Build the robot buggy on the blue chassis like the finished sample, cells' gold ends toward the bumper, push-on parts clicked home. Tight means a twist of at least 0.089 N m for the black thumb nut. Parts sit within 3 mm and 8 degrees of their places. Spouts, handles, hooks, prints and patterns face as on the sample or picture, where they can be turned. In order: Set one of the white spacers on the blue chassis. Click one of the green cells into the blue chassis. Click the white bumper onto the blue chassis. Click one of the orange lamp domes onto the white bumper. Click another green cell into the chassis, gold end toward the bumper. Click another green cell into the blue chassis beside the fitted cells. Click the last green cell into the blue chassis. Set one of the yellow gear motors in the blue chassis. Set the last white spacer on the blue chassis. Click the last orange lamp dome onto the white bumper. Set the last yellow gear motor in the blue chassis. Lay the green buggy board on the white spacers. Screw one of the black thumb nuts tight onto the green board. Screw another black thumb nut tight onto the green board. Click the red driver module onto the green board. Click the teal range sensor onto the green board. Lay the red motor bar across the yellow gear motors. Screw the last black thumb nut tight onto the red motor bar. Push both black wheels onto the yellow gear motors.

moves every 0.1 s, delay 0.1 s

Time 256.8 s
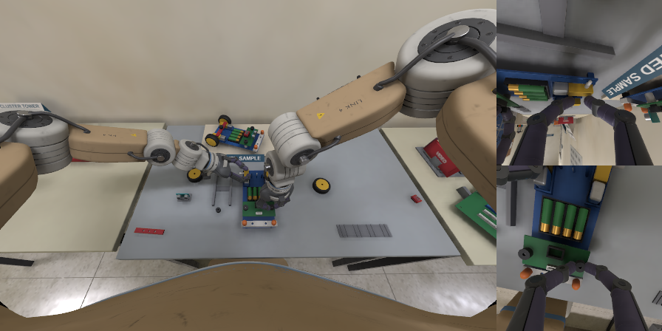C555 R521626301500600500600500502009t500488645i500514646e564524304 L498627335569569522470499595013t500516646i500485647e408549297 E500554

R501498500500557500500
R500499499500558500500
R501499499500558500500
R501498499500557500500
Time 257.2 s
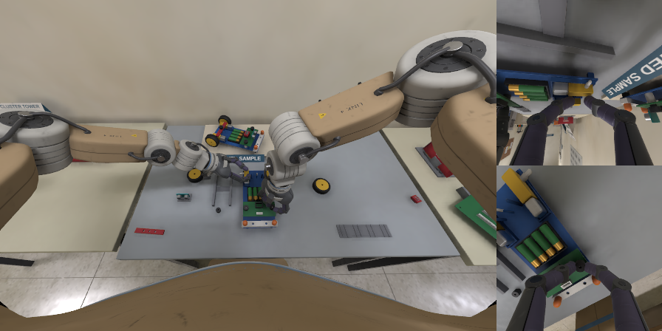C555 R521626301499600500574500432009t500488645i500514646e566527304 L498628335569569522470500595013t500515646i500485647e408549297 E500554

R501498499500557499500
R501499499500556499500
R501499498500557500500e504506500
R501498498500558500500e501499500
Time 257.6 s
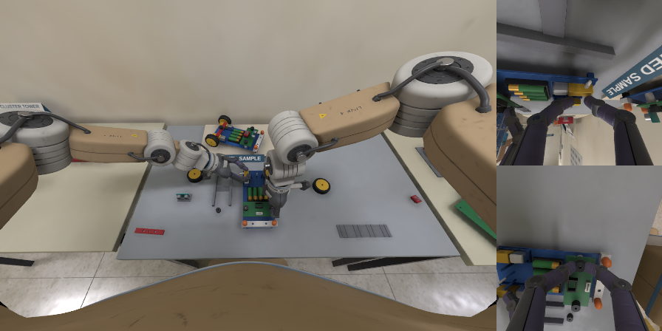C555 R521626301500600500486500401009t500488645i500514646e568533305 L498628335569569522470500595013t500515646i500485647e408549297 E500554

R501498498500557500500
R501499498500557500500e502502500
R501499498500558500500e499496500
R501498498500556500500
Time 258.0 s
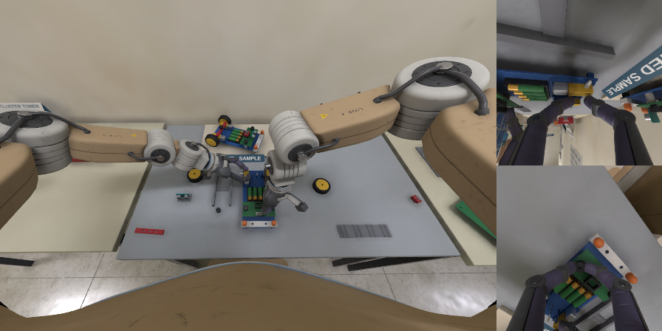C555 R521626301500600500421500438009t500488645i500514646e568533305 L498628335569569522470500595013t500515646i500485647e408549297 E500554

R501498498500557500500e501500500
R501498498499557500500e501499500
R501498498500558500500e500498500
R501499499500557500500e501500500
